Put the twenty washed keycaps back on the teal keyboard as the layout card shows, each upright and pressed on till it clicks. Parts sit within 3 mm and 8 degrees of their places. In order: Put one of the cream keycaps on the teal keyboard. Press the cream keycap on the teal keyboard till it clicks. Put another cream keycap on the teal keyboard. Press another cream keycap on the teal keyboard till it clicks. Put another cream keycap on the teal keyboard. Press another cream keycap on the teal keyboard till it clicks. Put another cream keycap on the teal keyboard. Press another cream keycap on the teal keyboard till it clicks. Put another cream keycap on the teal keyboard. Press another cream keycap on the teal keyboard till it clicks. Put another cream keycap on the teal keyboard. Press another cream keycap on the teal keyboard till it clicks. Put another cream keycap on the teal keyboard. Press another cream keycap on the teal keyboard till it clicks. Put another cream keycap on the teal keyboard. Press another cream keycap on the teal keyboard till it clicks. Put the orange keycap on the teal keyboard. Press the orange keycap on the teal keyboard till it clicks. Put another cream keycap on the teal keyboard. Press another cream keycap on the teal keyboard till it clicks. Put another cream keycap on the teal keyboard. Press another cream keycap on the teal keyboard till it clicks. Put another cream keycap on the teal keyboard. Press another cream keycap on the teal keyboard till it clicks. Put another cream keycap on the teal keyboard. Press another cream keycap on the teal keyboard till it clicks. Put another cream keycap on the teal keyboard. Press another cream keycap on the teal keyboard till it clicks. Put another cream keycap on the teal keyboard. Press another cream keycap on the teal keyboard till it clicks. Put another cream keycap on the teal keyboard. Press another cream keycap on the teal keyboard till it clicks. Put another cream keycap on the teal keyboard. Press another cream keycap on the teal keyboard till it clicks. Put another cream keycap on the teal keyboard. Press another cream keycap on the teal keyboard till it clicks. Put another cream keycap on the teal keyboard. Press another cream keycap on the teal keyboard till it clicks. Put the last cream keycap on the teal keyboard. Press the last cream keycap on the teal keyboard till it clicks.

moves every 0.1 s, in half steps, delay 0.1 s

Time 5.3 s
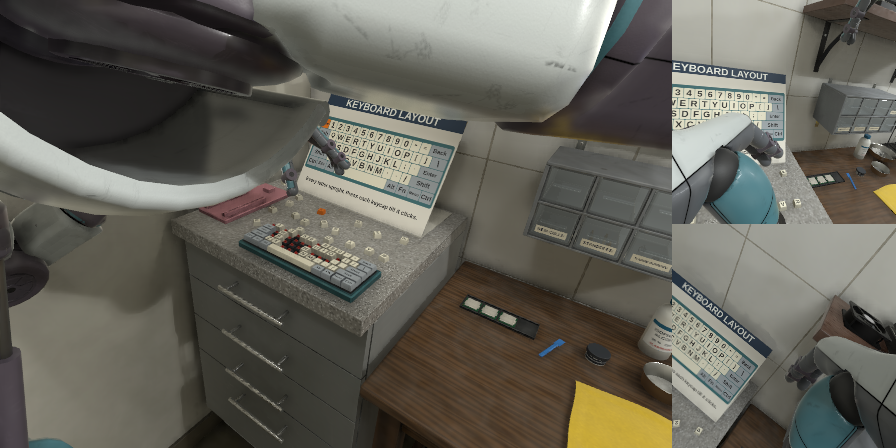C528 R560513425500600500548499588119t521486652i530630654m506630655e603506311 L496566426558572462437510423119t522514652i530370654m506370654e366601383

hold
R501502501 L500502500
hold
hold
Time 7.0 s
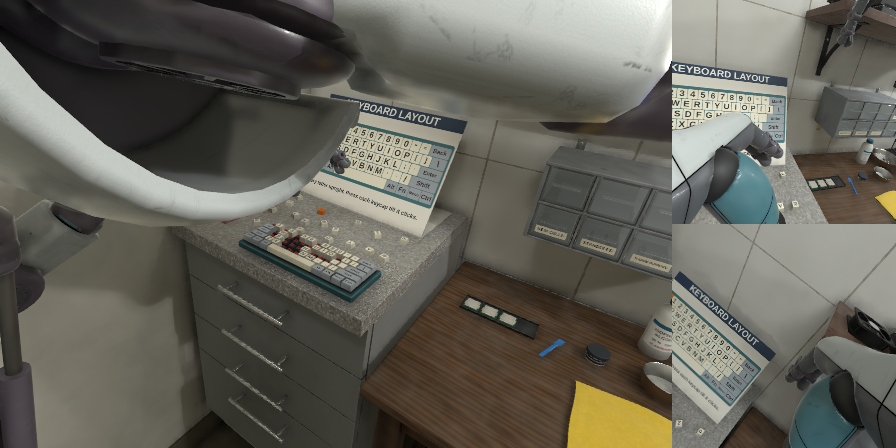C528 R561513425501600500544499590119t521486652i530630654m506630655e609506314 L496566423560572465441511420119t522514652i530370654m506370654e369601375

B498490509
B498490509
B498490508
B498490508
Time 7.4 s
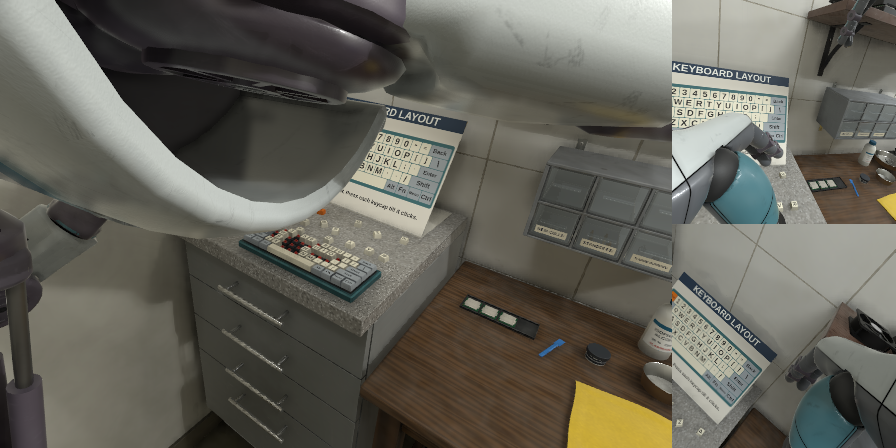C528 R561513426501600500542499591119t521486652i530630654m506629655e613506316 L497566421561572466443511419119t522514652i530370654m506370654e371601370

B498490508
Rm500502499 B498491508
Rm500503499 B498492507
B499493506
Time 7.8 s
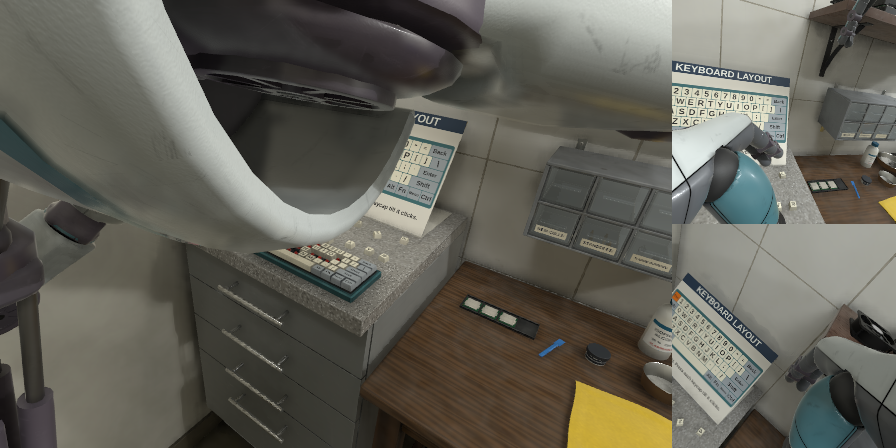C528 R562513426501600501540499592119t521486652i530630654m506628655e616506317 L498566420562572468445511417119t522514652i530370654m506370654e373601366

Rm500504499 B499494505
B499495504
Rm500505499 B499496504
Rm499505498 B499497503
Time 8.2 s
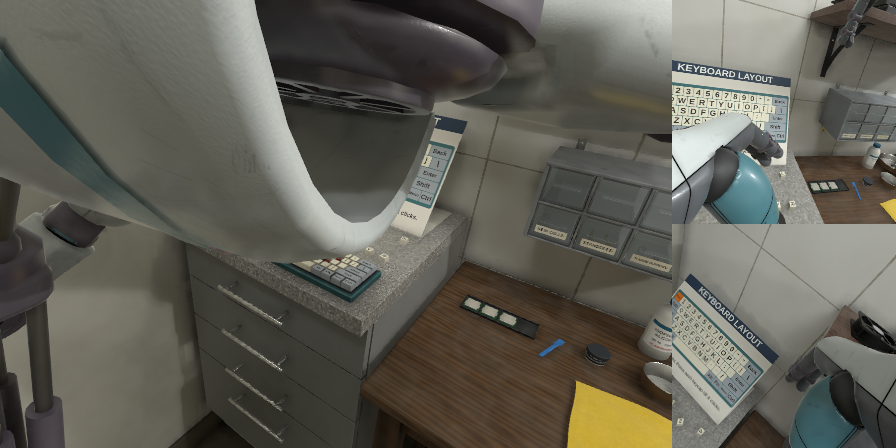C528 R562513426501600501539499592119t521486652i530630654m506628655e618506318 L498566419562572469446511417119t522514652i530370654m506370654e374601363

Rm499505498 B499498502
Rm500505498
Rm500506498
Rm500506498
